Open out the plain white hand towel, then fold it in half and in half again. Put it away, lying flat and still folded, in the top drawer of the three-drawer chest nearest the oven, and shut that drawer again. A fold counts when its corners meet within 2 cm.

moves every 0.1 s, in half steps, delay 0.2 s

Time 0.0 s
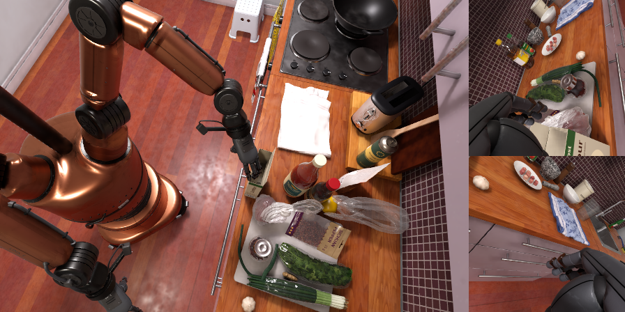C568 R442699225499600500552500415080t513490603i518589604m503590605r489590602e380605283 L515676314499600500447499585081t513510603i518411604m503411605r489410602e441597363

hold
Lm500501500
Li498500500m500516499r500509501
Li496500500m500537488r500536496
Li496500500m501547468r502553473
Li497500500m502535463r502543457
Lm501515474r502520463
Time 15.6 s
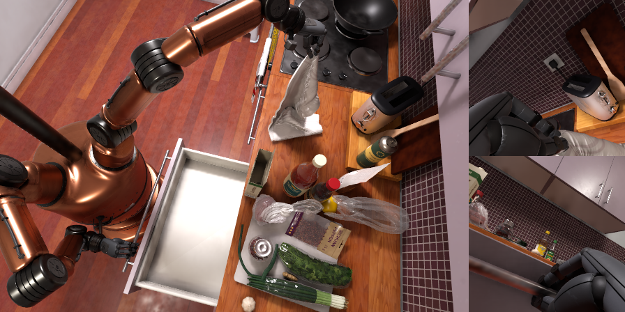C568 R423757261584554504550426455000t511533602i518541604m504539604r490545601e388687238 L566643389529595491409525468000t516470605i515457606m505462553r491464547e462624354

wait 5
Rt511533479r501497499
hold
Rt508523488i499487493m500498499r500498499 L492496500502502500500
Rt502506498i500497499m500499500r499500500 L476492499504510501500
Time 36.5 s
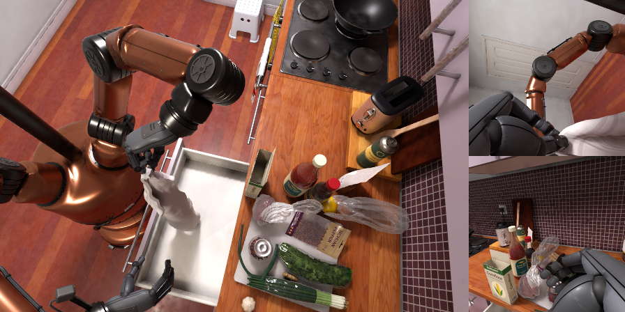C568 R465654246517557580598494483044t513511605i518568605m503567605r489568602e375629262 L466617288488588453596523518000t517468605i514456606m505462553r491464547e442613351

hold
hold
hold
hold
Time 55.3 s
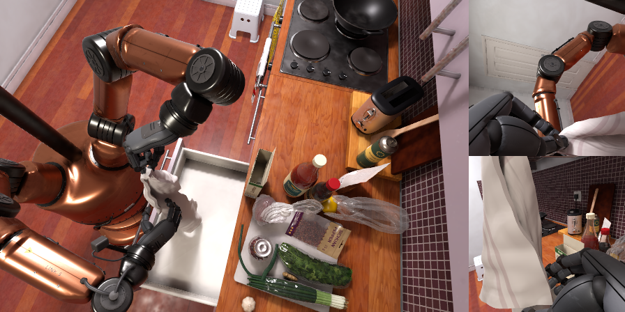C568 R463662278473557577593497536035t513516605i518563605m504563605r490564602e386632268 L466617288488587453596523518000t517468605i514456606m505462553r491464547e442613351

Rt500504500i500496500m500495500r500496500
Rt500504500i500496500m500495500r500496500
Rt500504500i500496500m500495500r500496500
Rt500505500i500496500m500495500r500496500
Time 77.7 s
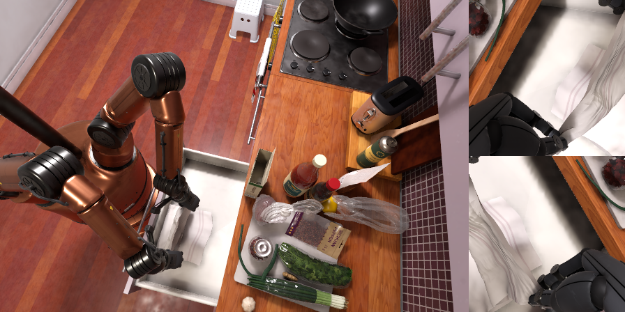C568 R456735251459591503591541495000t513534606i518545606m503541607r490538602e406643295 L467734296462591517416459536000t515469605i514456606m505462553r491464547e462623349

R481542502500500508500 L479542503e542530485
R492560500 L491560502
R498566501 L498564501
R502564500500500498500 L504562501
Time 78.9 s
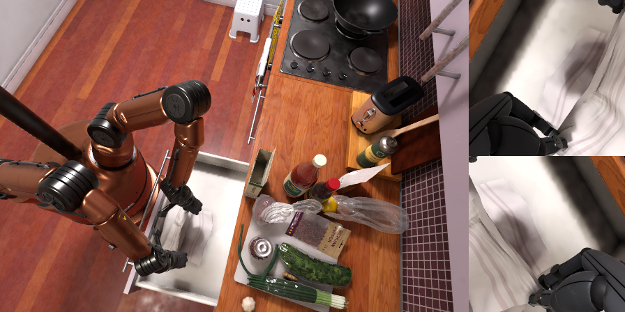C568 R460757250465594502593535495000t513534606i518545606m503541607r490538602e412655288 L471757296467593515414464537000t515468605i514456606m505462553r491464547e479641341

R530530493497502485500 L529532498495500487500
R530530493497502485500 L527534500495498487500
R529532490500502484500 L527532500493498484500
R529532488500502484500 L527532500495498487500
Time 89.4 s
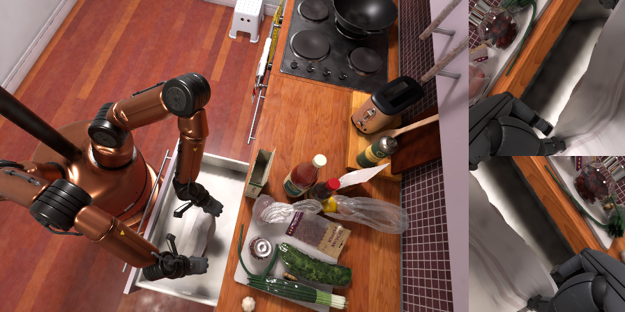C568 R483748246494600500600506494001t513529605i517544606m504543606r490538602e410655279 L494747291494600503408493540000t513468605i514454606m505462553r491464547e477638346

R525424489500500492500 L523424489497500493500
R523424491500500490500 L523424491496500491500
R518426492499500487500 L520426492494500488500
R518428494499500485500 L516428493493500486500
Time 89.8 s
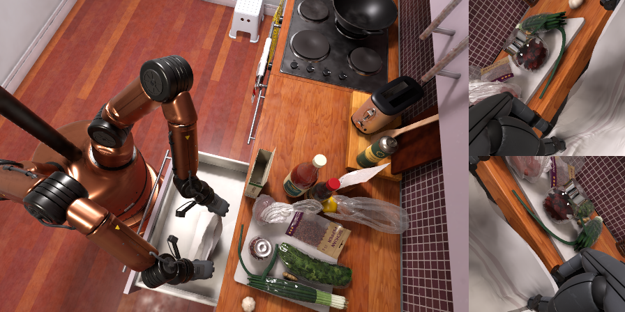C568 R489731243499600500600501494001t513529605i517544606m504543606r490538602e408651282 L499731288499600501408498540000t513468605i514454606m505462553r491464547e466627349

R516430493498500483500 L516430493493500484500
R516430493498500483500e476472488 L516430493493500484500
R514430493500500484500e478476489 L513430495493500484500
R514430491500500484500e481480492 L515430495493500484500
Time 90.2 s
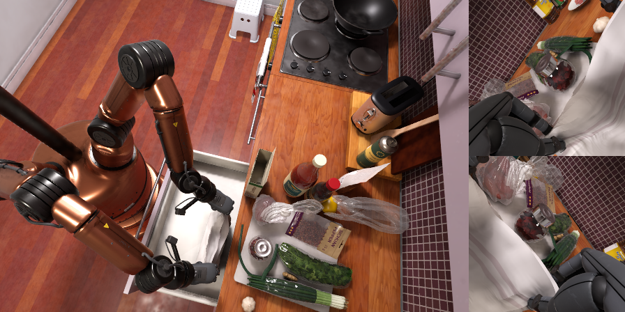C568 R493717242508600499599492494001t513530605i517544606m504543606r490538602e405645282 L503717287507600497409508540000t513468605i514454606m505462553r491464547e456619352

R520440494500500484500 L520442494495500487500
R524456493499500487500 L524456493496500489500
R524480493500500492500 L524478493497500493500
R517498496 L519496496497500495500
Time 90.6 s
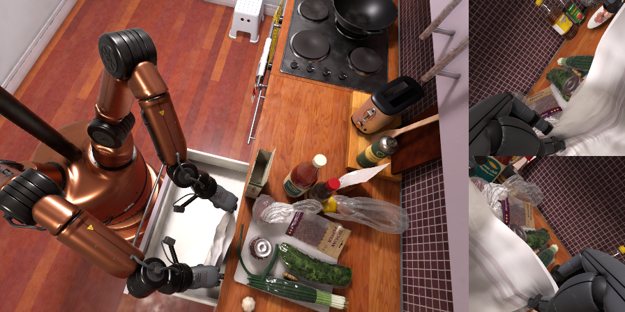C568 R497701240522597499597478494001t513530605i517544606m504544606r490538602e401641280 L508701285520598492410522539000t513468605i513454606m505462553r491464547e448615355

R509502498500500498500 L511502498
hold
R500500500
hold
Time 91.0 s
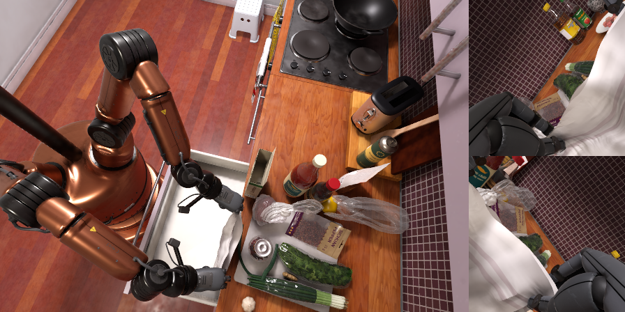C568 R501699239526597498596474495001t513530605i517544606m504544606r490538602e402643279 L512698284524597490411526539000t513468605i513454606m505462553r491464547e449616355

hold
hold
hold
hold
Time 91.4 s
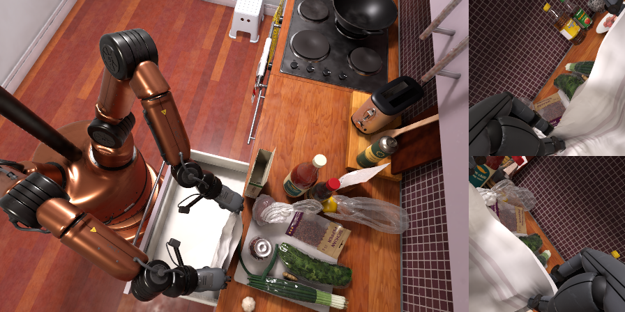C568 R501699239526597498596474495001t513530605i517544606m504544606r490538602e402643278 L512698284524597490411526539000t513468605i513454606m505462553r491464547e449616355

L500500500
hold
hold
hold
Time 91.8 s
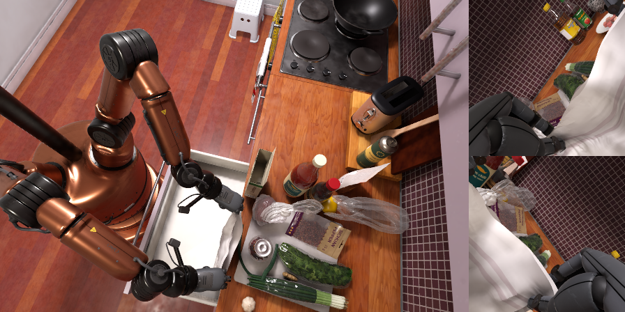C568 R501699239526597498596474495001t513530605i517544606m504544606r490538602e402643278 L512698284524597490411526539000t513468605i513454606m505462553r491464547e449616355

hold
hold
hold
hold
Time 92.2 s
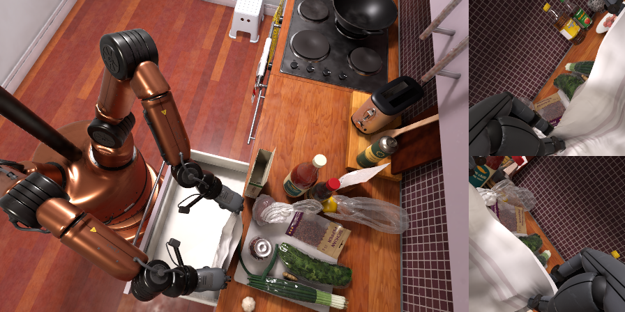C568 R501699239526597498596474495001t513530605i517544606m504544606r490538602e402643278 L512698284524597490411526539000t513468605i513454606m505462553r491464547e449616355

hold
hold
hold
hold
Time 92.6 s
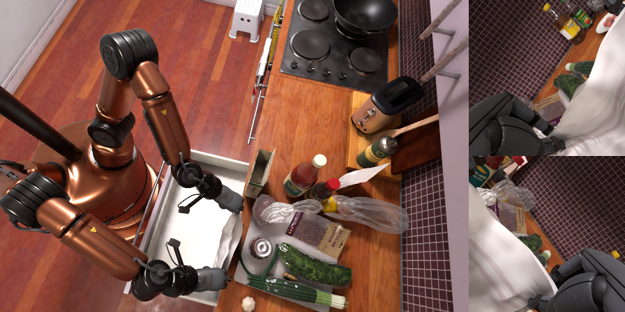C568 R501699239526597498596474495001t513530605i517544606m504544606r490538602e402643278 L512698284524597490411526539000t513468605i513454606m505462553r491464547e449616355

hold
hold
R498506500 L498508501501500502500
R496516501500500502500 L496516501
R496526501499500504500 L496524501501500502500
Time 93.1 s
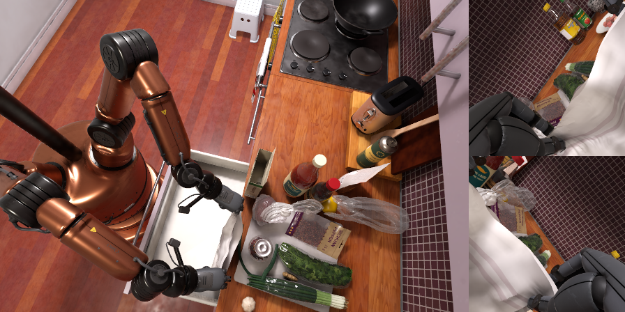C568 R501699239526597498596474495001t513530605i517544606m504544606r490538602e402643278 L512698284524597490411526539000t513468605i513454606m505462553r491464547e449616355

R496530501501500504500 L496530501501500504500
R496532501501500504500 L496534501501500504500
R493534503501500504500 L493534503501500504500
R487532505501500506500 L487530503503500507500
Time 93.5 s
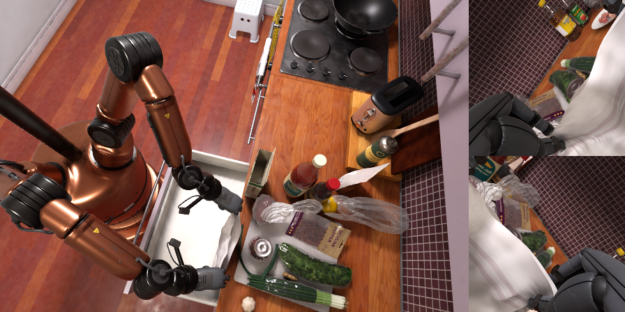C568 R501703239524597498597476495001t513530605i517544606m504544606r490538602e403645278 L511703284522597491411524539000t513468605i514454606m505462553r491464547e452617354

R478528505500500510500 L478526505504500509500
R468520507501500515500 L468522507506500512500
R461518509500500516500 L461518509507500516500
R458516511500500518500 L459516509507500516500
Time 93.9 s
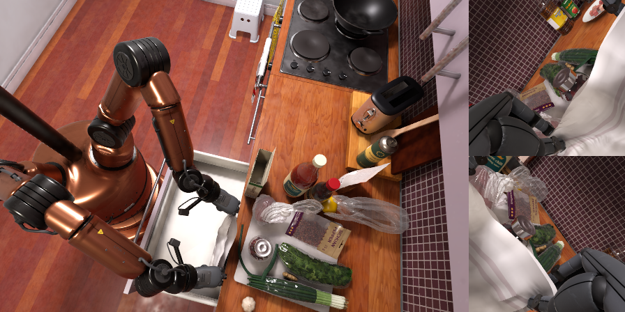C568 R498711240519598499598481495001t513530605i517544606m504544606r490538602e404645279 L508710285516598493410518539000t513468605i514454606m505462553r491464547e455619353

R460518511502500519500 L459518509507500516500
R459522509501500521500 L459522509508500518500
R459528509501500521500 L459528509510500521500
R458534511501500523500 L457536510509500523500
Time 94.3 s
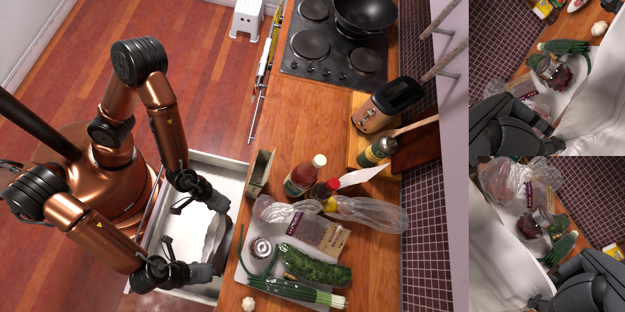C568 R488715242506600500600494494001t513530605i517544606m504543606r490538602e403643282 L499715287505600498408505540000t513468605i514455606m505462553r491464547e454618352

R458540511500500525500 L457540510511500523500
R457544510500500527500 L458544511511500523500
R458546511502500527500 L459546509511500523500
R458546511502500525500 L459544509509500523500
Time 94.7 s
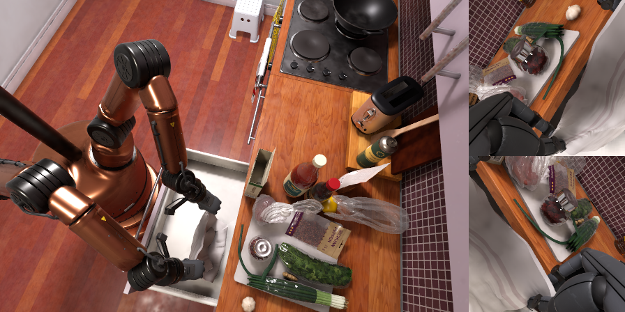C568 R479722244489599501599511494001t513530605i517544606m504543606r490538602e405643286 L490722289489599505409487539000t513468605i514455606m505462553r491464547e456619351

R458546511502500525500 L459544509509500525500
R457544510500500527500 L457546510511500525500
R458544511500500527500 L459546509511500523500e540532489
R465538508501500521500 L465538508508500518500
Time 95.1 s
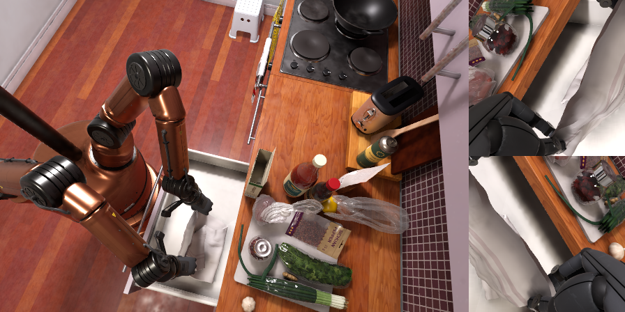C568 R470731246472596502596528494001t513530605i517544606m504543606r490538602e408647290 L481731291474596512412471538000t513468605i514455606m505462553r491464547e462624348

R474530506502500517500 L474528506507500516500
R485514505 L485514503
L496504501
R500498500
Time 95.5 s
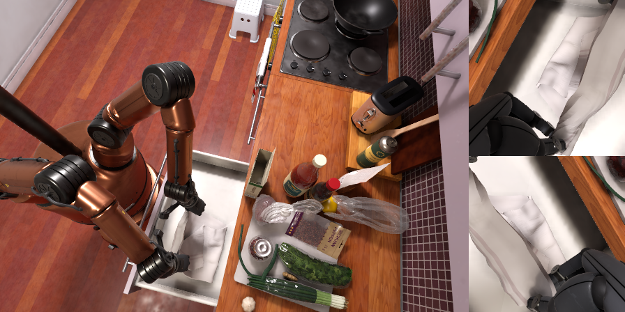C568 R462740249456590503590544494001t513529605i517543606m504543605r490538602e411652292 L472740293459589518418455535000t513469605i514455606m505462553r491464547e469629346

hold
hold
hold
R504484499501498496500e492486490 L504478499497506495500
R511464498505498489500 L509454496494512490500
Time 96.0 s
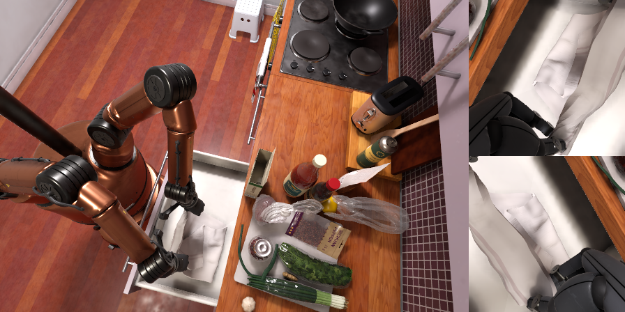C568 R460741249454589503588546495001t513529605i517543606m504543605r490538602e411652292 L471741294457588519419453535000t513469605i514455606m505462553r491464547e470630346

R515448497508498483500 L513434495491518488500
R517440498508498481500 L516424493487522485500
R521434499509498479500 L520418494488522483500
R521434499509498478500 L518416494488522483500
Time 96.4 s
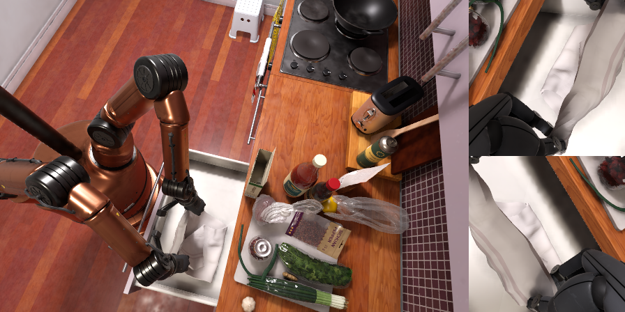C568 R462736249459591505591542496001t513529605i517543606m504543605r490538602e408647290 L473734293462591519419458541000t513468605i514455606m505462553r491464547e463624349

R521434497509500478500 L518418494488522483500
R520434494509500479500 L520416494488524483500
R517436498509498479500 L516416493488524483500
R514440501509498478500 L513418495488524483500
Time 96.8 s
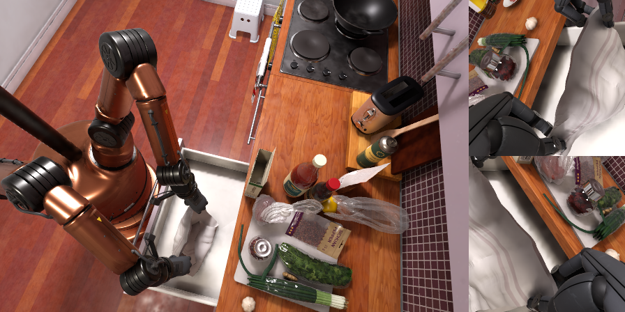C568 R468721248475596511597525500001t513530605i517544606m504543606r490538602e403640286 L478715291479597514424475560000t513468605i514455606m505462553r491464547e446614355

R509444504510498482500 L507422496489526485500
R507450506511498486500 L503426497489530487500
R504456507514498491500 L500432500490532490500
R500460508516498493500 L498436500490534490500
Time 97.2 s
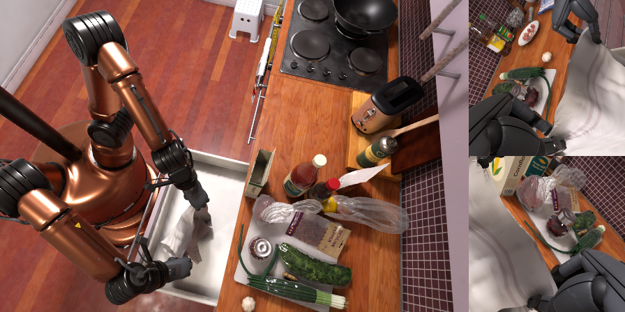C568 R471709248489598517599511502001t513530605i517544606m504543606r490538602e397634283 L482699290492599508432488573000t514468605i514455606m505462553r491464547e431610360

R498464510515496495500 L494436499490536490500
R495464513515496495500 L492438500492536490500
R495464513515498495500 L491438502492534490500
R493464513515498495500 L491436502492534490500
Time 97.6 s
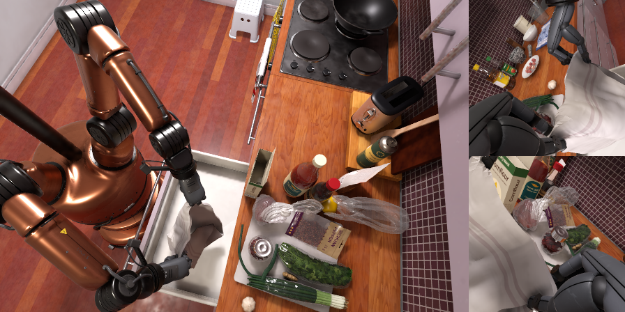C568 R472699251495596528600504506001t513530605i517544606m504543606r490538602e394632280 L482682289502600500454501589000t514468605i514455606m505462553r491464547e425611368

R493466513515496495500 L492436500490536490500
R495466513515496495500 L492438500490536490500
R495464513515498495500 L490438500492534490500t500480492e501506515
R493464515515498495500 L490436500492534490500
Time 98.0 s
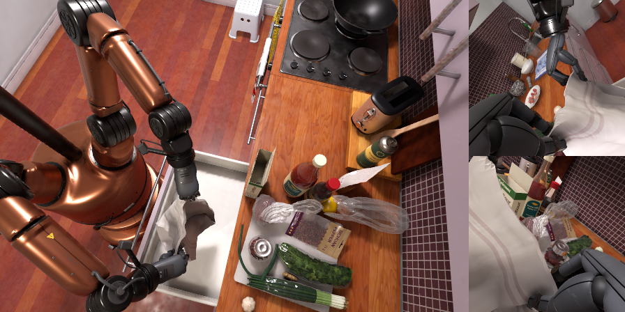C568 R471691254498592539600499508001t513530605i517544606m504543606r490538602e391631278 L480669289509599492479510597000t514468605i514455606m505462553r491464547e424613375

R490466518515496495500 L487438501490534490500
R489468522515496495500 L487440501490534491500
R491470522515496497500 L489446502492534492500
R492474519514494501500 L489456502493536494500
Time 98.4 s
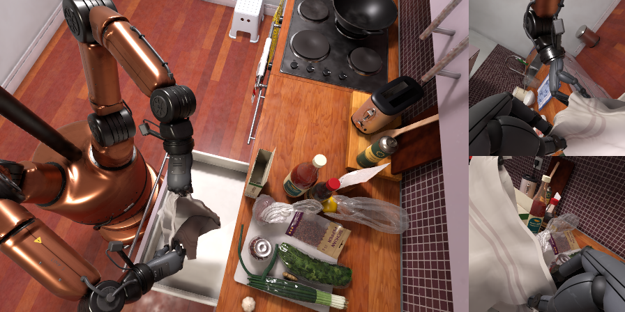C568 R470684258500587549599495510001t513530605i517544606m504543606r490538602e388629276 L478655289514597482506517598000t515467605i514455606m505462553r491464547e425614378

R494478517512492503500 L490462500493536494500
R494482517511490505500 L492464500493536494500
R492480519511490505500 L491466502493536494500
R492480519511490505500 L489466502493534494500
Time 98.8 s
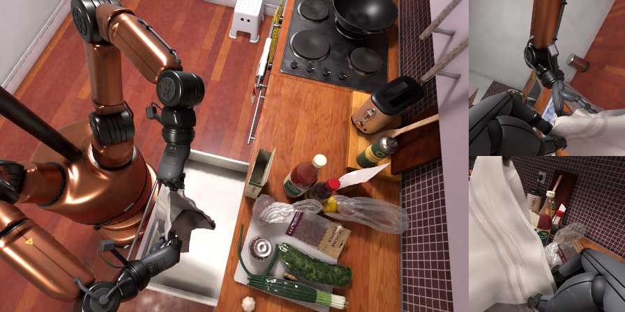C568 R468678262498582558599493513001t513530605i517544606m504543606r490538602e386628276 L476645288512595472533522592000t515467605i514454606m505462553r491464547e429615378

R491480521513492505500 L488466499493534494500
R491482522513492505500 L488464499493536496500
R491480522512490503500 L489466502493536496500
R491480522512490503500 L489466502493536494500
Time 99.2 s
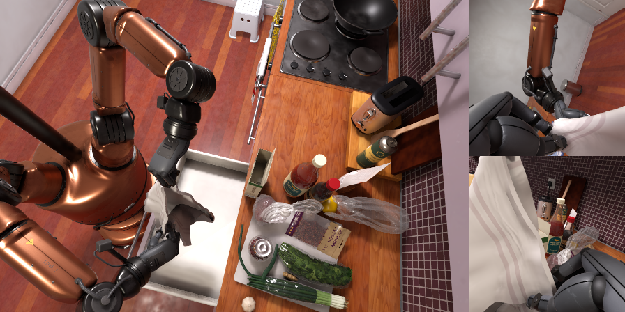C568 R466673267491576565598495520001t514530605i517544606m504543606r490538602e387629275 L473637288508593465557525578000t516467605i514454606m505462553r491464547e434614375

R491480522511492505500 L487466501493536494500
R491480522511492505500 L488466499493536494500
R490480524513490505500 L488466499493536494500
R490480524513490505500 L487464501495536495500
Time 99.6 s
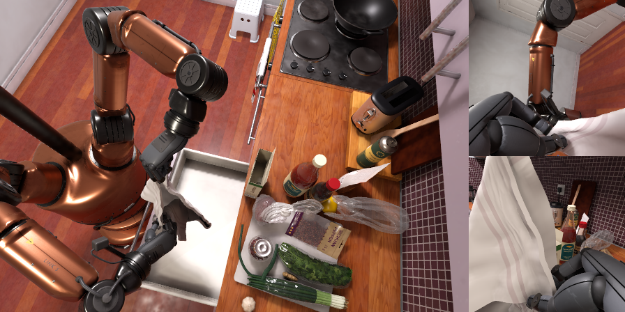C568 R464669272484570570597496526001t514530605i517544606m504543605r490538602e387629275 L471629288501591458577526558000t516467605i514454606m505462553r491464547e438614368

R491482522511492505500 L489464502495536495500
R491482522512492503500 L490466500493534496500
R492484519510492502500 L490472500493528496500
R493488515507494504500 L492478500497522497500
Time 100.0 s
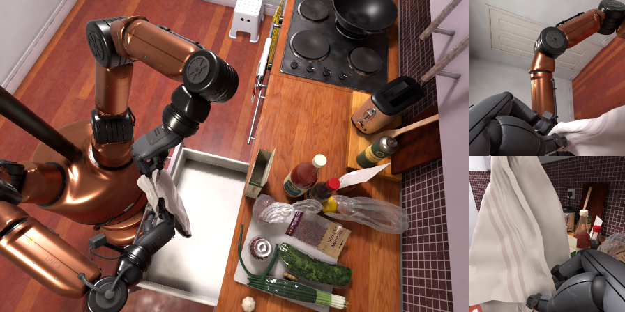C568 R462665277477562575595497532001t514530605i517544606m504543605r490538602e387629275 L468622288493589455591524534000t517467605i514454606m505462553r491464547e442613359

R496494509 L496486501499514498500
R499498504502498500500
hold
hold
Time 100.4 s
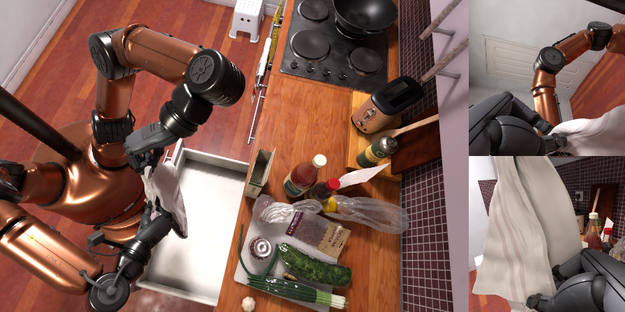C568 R460662281473557577593497536001t514530605i517544606m504542605r490538602e387629275 L466617288487588453596523517000t517467605i514454606m505462553r491464547e444613353

hold
hold
hold
hold
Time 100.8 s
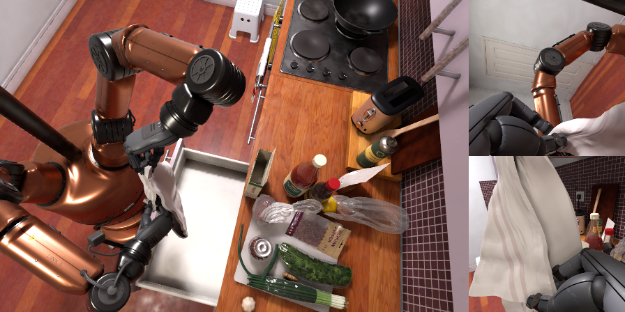C568 R460662281472557577593496536001t514530605i517544606m504542605r490538602e388629275 L466617288487588453596523517000t517467605i514454606m505462553r491464547e444613352

Rt500518493i500489496m500496498r499502500
Rt499505497i500501499m500506500r499507500
Rt498490499i500515500m500518500r499521501
Rt498483499i499520499m500521500r499526501
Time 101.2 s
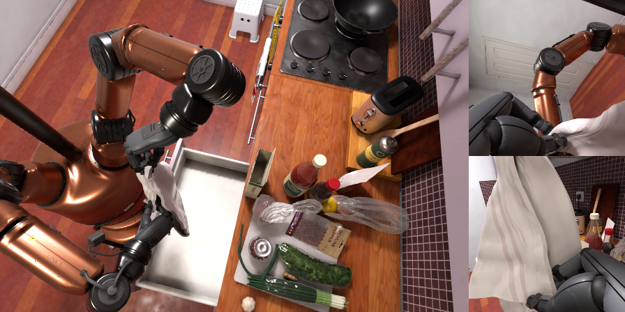C568 R460662281472557577593496536001t514530605i517544606m504542605r490538602e388629275 L466617288487588453596523517000t517467605i514454606m505462553r491464547e444613352

R498500500t499481501i500519499m500517500r500516500
Rt500489500i500510499r501509499
Rt500496500m500503500r501504499
hold
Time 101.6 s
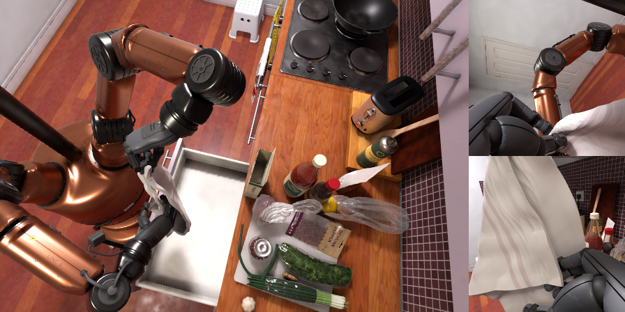C568 R460662281472557577593497536028t513520604i518559606m503560605r488560603e388629275 L466617288487588453596523517000t517467605i514454606m505462553r491464547e444613352

hold
hold
hold
hold
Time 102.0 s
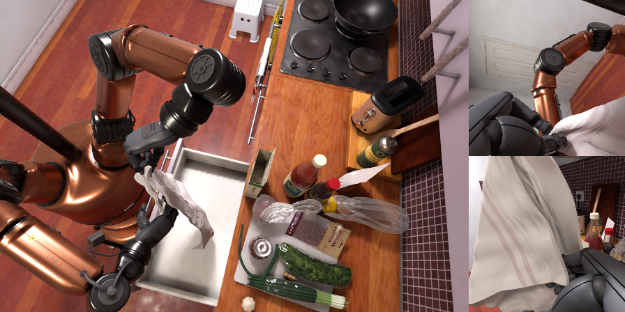C568 R460662281472557577593497536040t513513604i518566605m503566605r489566602e388629275 L466617288487588453596523517000t517467605i514454606m505462553r491464547e444613352

hold
hold
hold
hold
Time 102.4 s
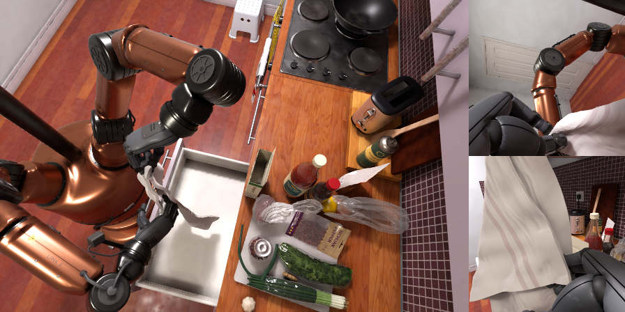C568 R460662281472557577593496536040t513513604i518566605m503566605r489566602e388629275 L466617288487588453596523517000t517467605i514454606m505462553r491464547e444613352

hold
hold
hold
hold
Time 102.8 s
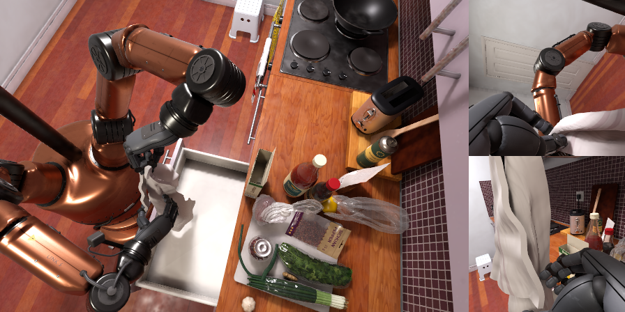C568 R460662281472557577593496536040t513513604i518566605m503566605r489566602e388629275 L466617288487588453596523517000t517467605i514454606m505462553r491464547e444613352

hold
hold
hold
hold
